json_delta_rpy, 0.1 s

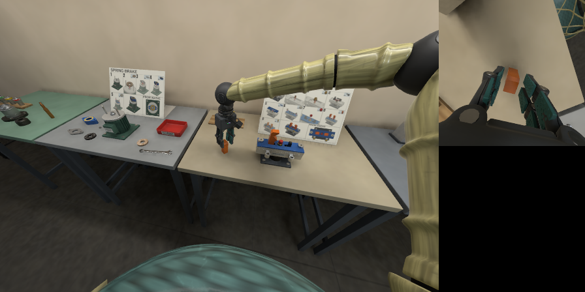R 670 126 76, 0 0 -100, -71 71 0, 41. Base. Camera 132 20 533, 72 18 -67, 24 -97 0

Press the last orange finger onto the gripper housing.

{"arm": {"position": {"x": -0.3, "y": -0.1, "z": -6.0}}}
